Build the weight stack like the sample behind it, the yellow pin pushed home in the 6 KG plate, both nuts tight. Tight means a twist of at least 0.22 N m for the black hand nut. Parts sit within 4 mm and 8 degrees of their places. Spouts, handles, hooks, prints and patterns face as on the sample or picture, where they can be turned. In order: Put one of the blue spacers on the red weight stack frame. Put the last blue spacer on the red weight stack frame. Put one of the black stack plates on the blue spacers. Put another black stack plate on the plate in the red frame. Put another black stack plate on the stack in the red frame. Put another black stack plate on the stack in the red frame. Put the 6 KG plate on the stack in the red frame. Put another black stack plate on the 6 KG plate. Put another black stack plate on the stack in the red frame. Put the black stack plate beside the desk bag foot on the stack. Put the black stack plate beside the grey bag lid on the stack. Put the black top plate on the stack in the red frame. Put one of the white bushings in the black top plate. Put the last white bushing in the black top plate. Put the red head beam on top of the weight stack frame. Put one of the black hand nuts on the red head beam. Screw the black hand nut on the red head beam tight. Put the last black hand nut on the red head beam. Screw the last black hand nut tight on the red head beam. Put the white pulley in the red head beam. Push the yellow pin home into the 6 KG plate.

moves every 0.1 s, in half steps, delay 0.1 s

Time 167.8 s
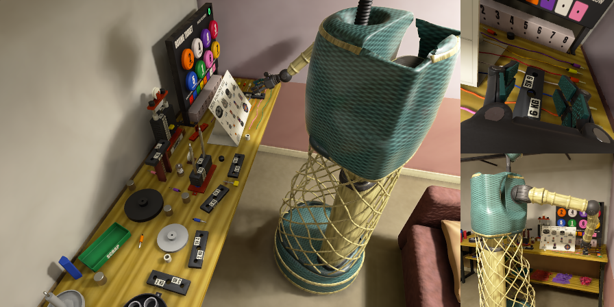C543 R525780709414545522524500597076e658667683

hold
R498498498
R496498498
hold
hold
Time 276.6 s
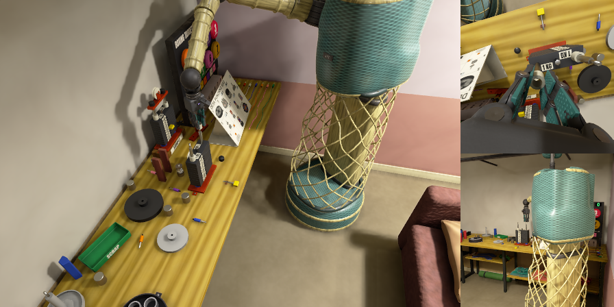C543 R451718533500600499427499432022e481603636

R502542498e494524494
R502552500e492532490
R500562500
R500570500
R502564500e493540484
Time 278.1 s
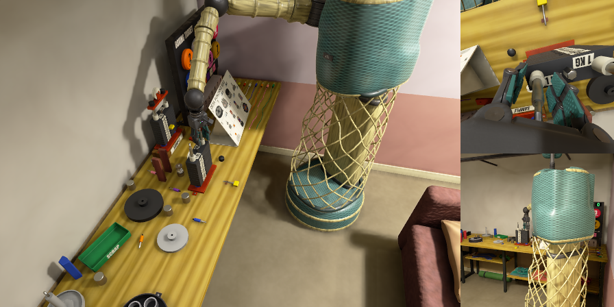C543 R451742533500600499427499432052e478617630

hold
hold
Re505486488
Re514464469
Re522448455
Re524450449
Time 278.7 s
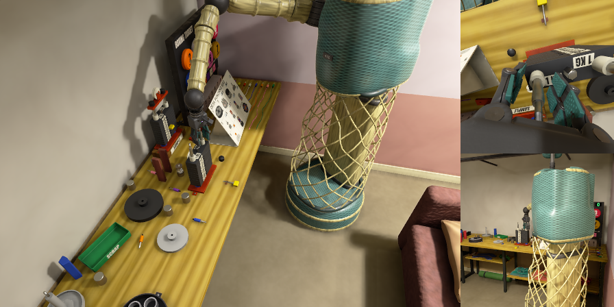C543 R451742533500600498427499432052e480614627

R502496498e526452449
Re529456447
Re531460445
Re531464445
Re531468447
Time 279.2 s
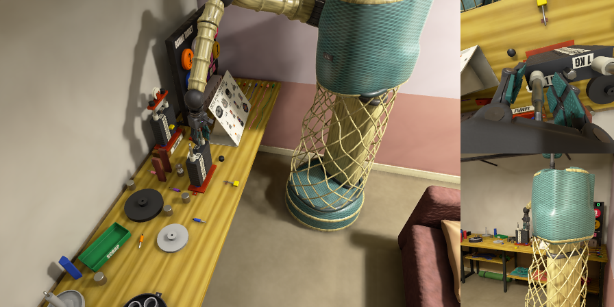C543 R451742533500600498427499432052e487601613

Re524478461
hold
hold
R498496502
R498484504
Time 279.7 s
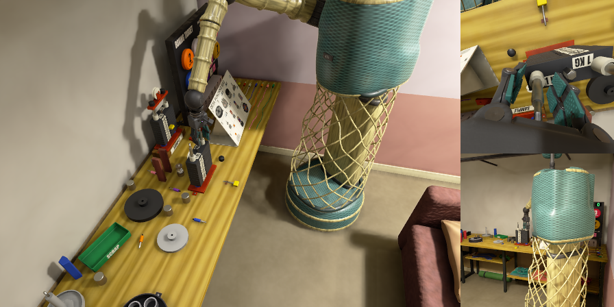C543 R451741533500600499427499432052e491597606

R494470510500502500500
R476464533500508500500
R457470558500512500506
R438486583500516500500e481492561
R427504599500520500500e475506569
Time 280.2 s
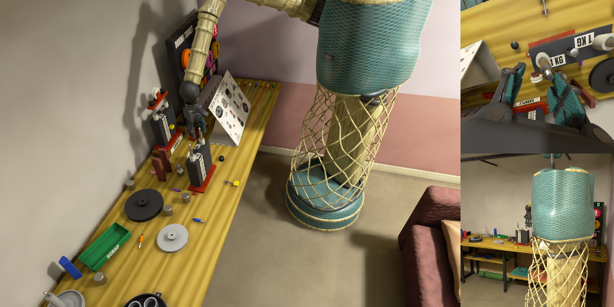C543 R444734542499600498423499437058e491592612

R425520607500524500500e473518567
R431528605500526500500e475524561
R435536605502528500500e475530557
R443542603502528500500
R459548604500532500500
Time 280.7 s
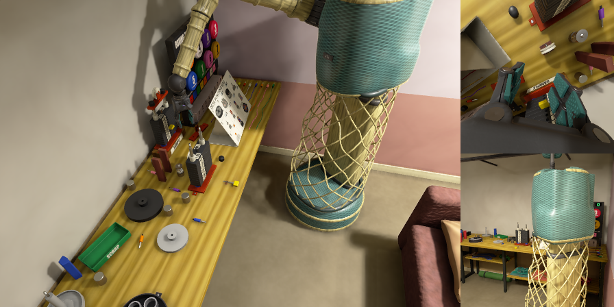C543 R425741571500600499410499457058e484597629

R481552597500538502500
R518554579500542502500
R549554556502546502500e502496494
R570556545502550500500e505494478
R572560545502552500500e506498466
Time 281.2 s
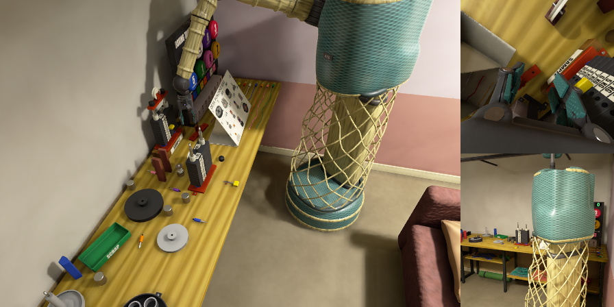C543 R428756592499600499400499494058e482600636

R547564558500556500500
R519568573500556500500
R492574576500548500500
R481576569500538498500
R484560543500524500500
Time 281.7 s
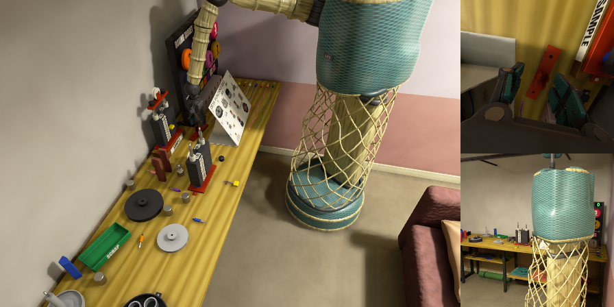C543 R435775610499600499409500541058e480607633

R493542522502512500500
R498518504
R500504498
hold
hold
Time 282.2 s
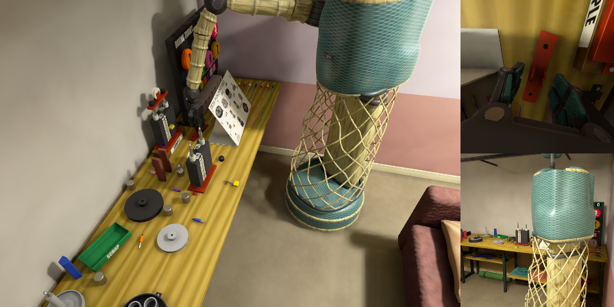C543 R433783614500600500412500548058e478616635

R502512500
R502528498e496524506
R502540498498500502500e492540506
R500544500e492544502
R500536500
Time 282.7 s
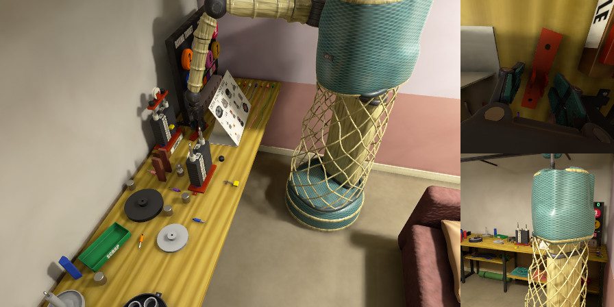C543 R433789614499600499412500548058e477621635

R502524500
R500510498
hold
hold
R500498500500500500460
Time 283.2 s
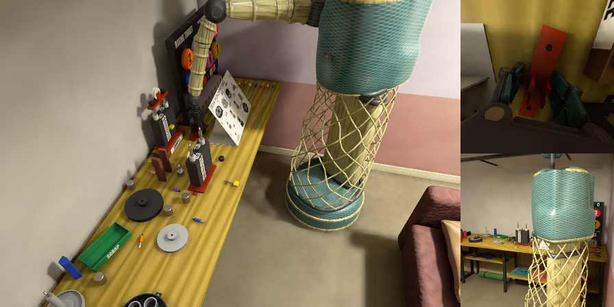C543 R433794614499600499412499548058e476626635

R500500500500500500460
R502500500500500500460
R502498500500500500460
R502498500500500500490
R500498500500500500490
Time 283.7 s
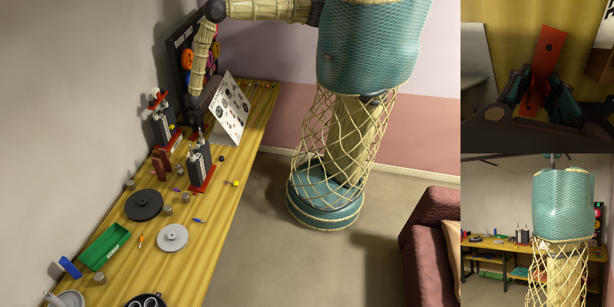C543 R433794614499600499412500548035e476626635

R500498500500500500490
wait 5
R502482496
R502464490
R503436472502498500500
R506414452502496500500e517428475
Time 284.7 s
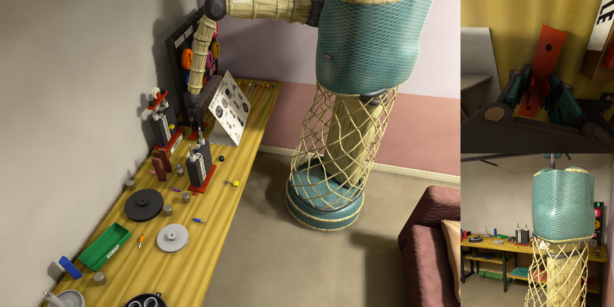C543 R433790613499600499412500548035e477623635

R505404428500496500500
R508406416500496500500
R506410406500496500500
R507414404500496498500
R503416404500494498500e528448459
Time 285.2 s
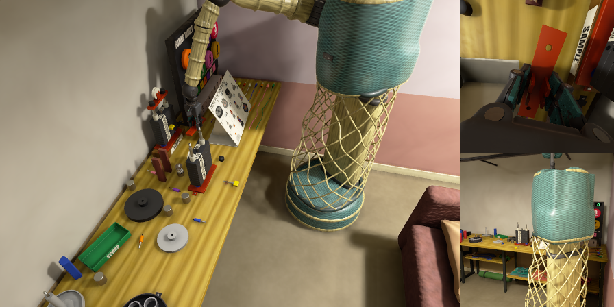C543 R434765592498600499411499545035e483604624

R501414404500494500500e528452463
R500410406500494500500
R500410410500494500500
R498408412500494500500
R500406412498494500500e529458475
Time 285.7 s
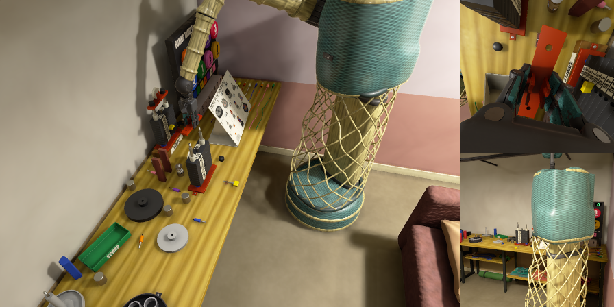C543 R434742568499600499408499540035e491590613

R504408412498494500500e529460477
R508410410500494500500e531464471
R518418407500494500500e534470464
R527426401500494500500e536474460
R537440398500494500500e536482452
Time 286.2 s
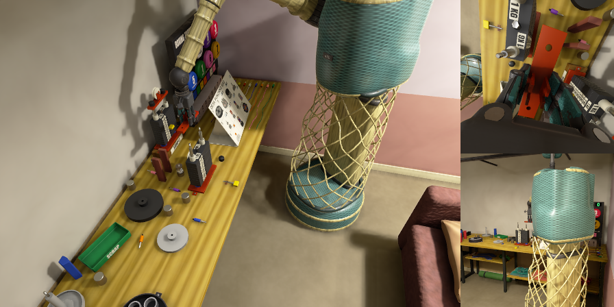C543 R437719543499600499406500535035e500580604

R541454398498492500500e535490448
R540482414498494500500e526502451
R533506434500496500500e514514461
R520524461
R509528484498498500500
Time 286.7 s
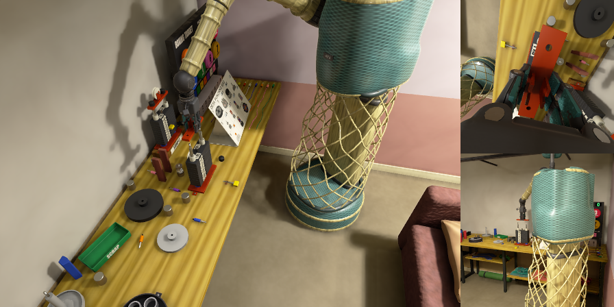C543 R446713520499600499404499530035e508579591

R504518496
hold
hold
R502498500
R500500500
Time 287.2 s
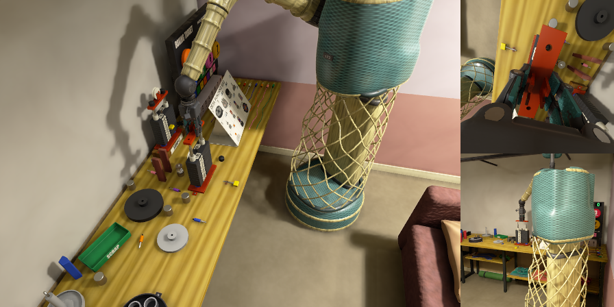C543 R447716519499600498404500529035e507582589

R500508500
R500514500
R500518500502500502500
R500520502
R502520502
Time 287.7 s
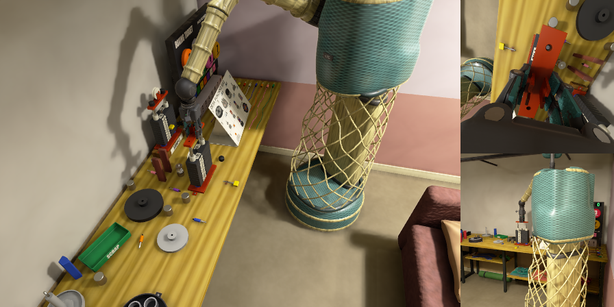C543 R446720519499600499404499529035e507583588

R502516500e500510490
R500508498e504506490
Re502504496
hold
R500500500
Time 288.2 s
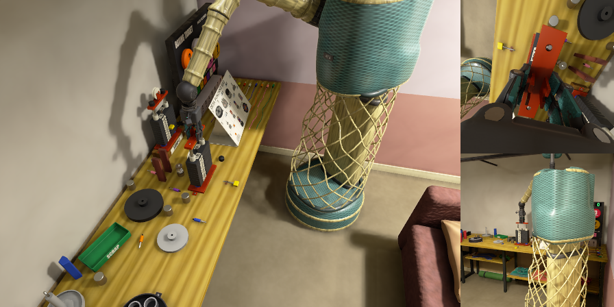C543 R446723519498600499404499529035e507586586

hold
hold
R502494500
hold
R502496500
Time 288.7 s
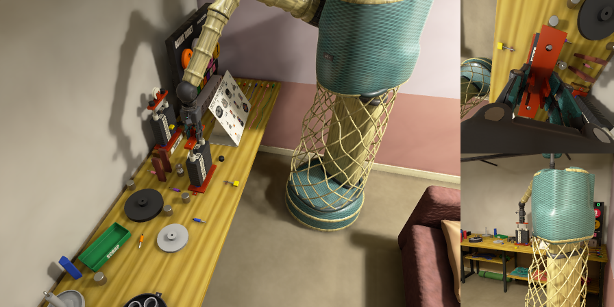C543 R446723519498600499404499529035e507585586

hold
hold
hold
R502502502
R502508502
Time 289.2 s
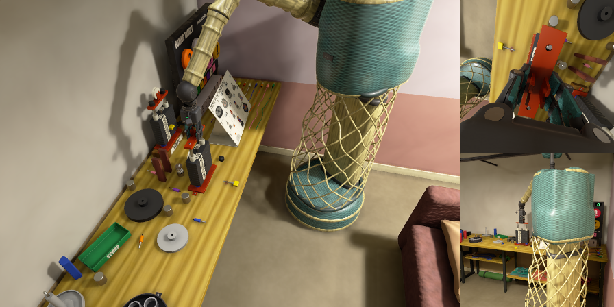C543 R447723519498600499404499529035e507585586

R500510502
R500510500
R502506500
hold
hold
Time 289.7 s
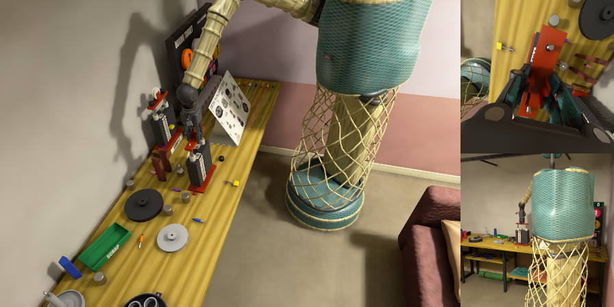C543 R446725519498600499404499529035e507587585

hold
hold
R502500502500500500522
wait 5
R500498500
hold
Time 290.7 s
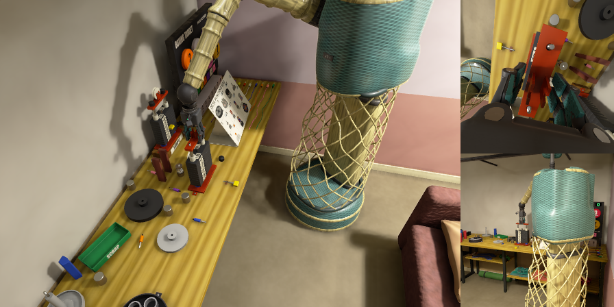C543 R447725519498600499404499529058e507587585

R500492500
R502476502
R505448512500494500500
R509416526500488500500
R514398545500478500496e513418565
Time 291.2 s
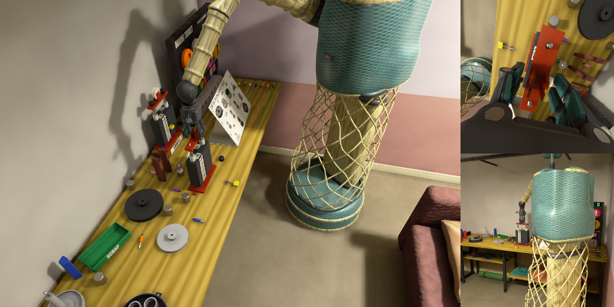C543 R447720520498600499404499528058e508583587

R523400567500468498500
R528422581500460498500
R532452586500456498500
R536492582502456500500e494464578
R539532574502456500500
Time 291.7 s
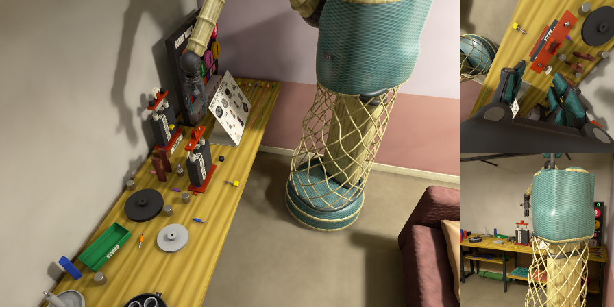C543 R453698538499600498400499498054e512562608

R537570564502458498500
R536598552502462498500
R534616542502466500500e462550494
R532622534500470500500
R529622527500472500500
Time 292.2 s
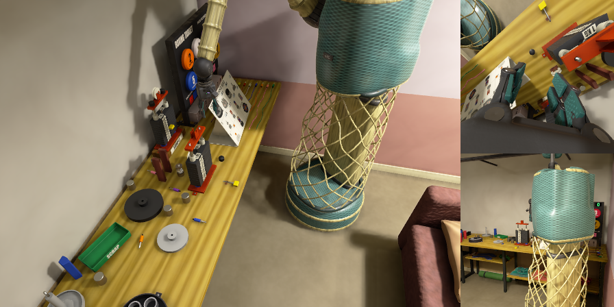C543 R463718554499600499408498461054e505566616

R527624521500472500500
R525626513500470500500e466584460
R524626507500468500500e466592460
R520624499500460500500e470596459
R514622491500450502500e472602461
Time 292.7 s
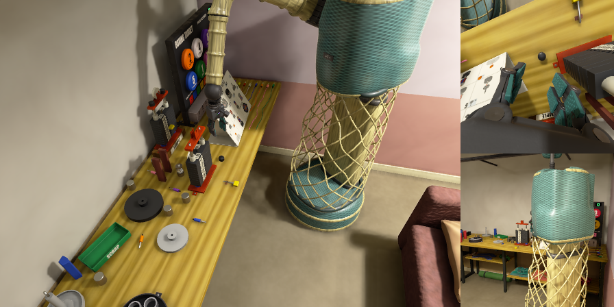C543 R470752559500600499422499437054e495587606

R507608478500442502500
R500586468500438502500
R493564472500450500500
R495546482498470500500
R496528492498488502500
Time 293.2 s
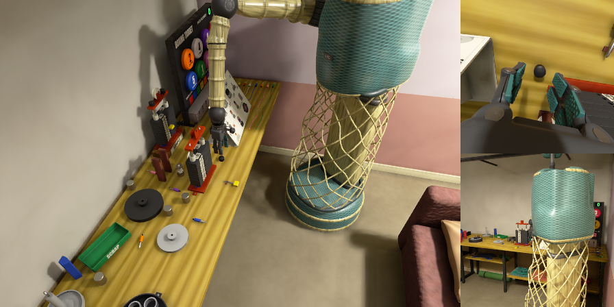C543 R471779553500600500462500407054e488612600

hold
R500500498
R500498500500500500500
hold
hold
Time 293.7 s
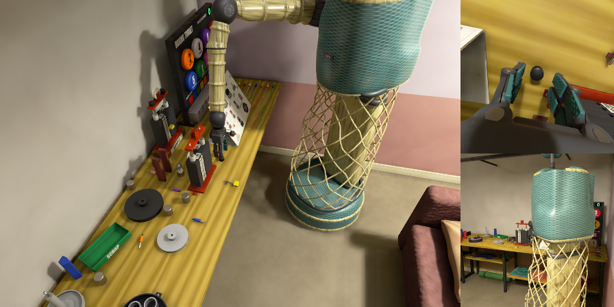C543 R471782552499600499468499405054e488616599

R500512500
R500528500
R500542500e496540492
R500546500e494544496
R500536500
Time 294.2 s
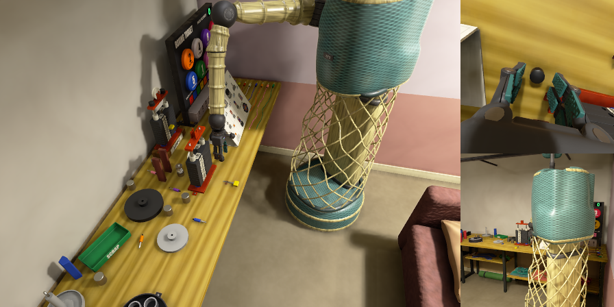C543 R471788552500600499468499405054e487621598

R502524502
R502512500
hold
hold
R500498500502500500460
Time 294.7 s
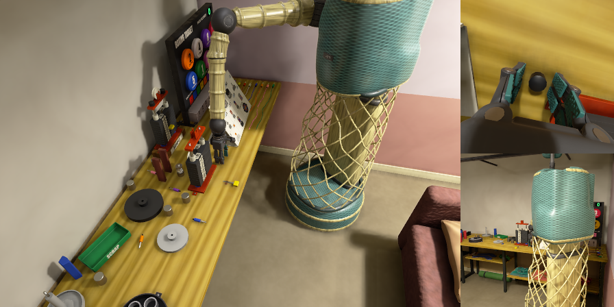C543 R471794552500600499467499405054e487626598

R500498500502500500460
R500500498500500500460
R502500500500500500471
hold
hold
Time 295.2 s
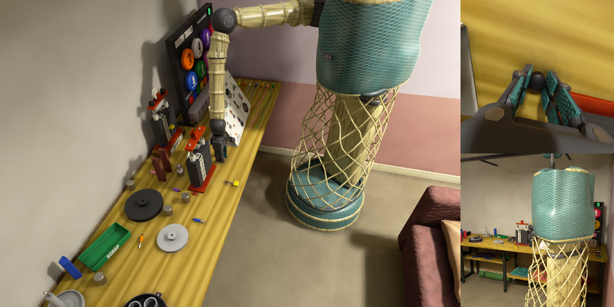C543 R471794552500600499467499405028e487626597

hold
hold
R500502500
R498504498
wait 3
R500490502
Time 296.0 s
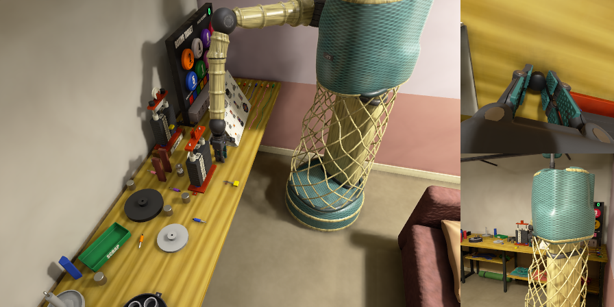C543 R470794552500600499467499405028e487626597

R502470502500498500500
R504434506500492500500
R505404514500484500500e498418540
R507386520500474500500e497406560
R509380522500464498500
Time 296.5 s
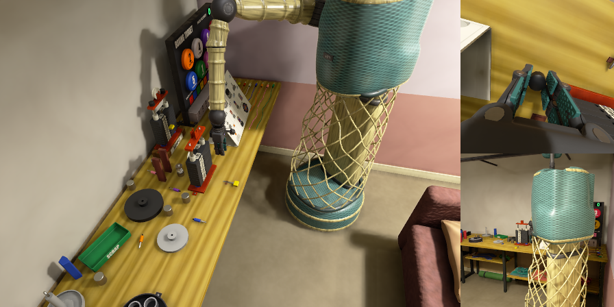C543 R471778554499600499476499403028e488615601

R509376518500458498500
R506374510502456498500e504414582
R502374494502454500500e504428582
R497376480502454500500e504444576
R486382463502452498500
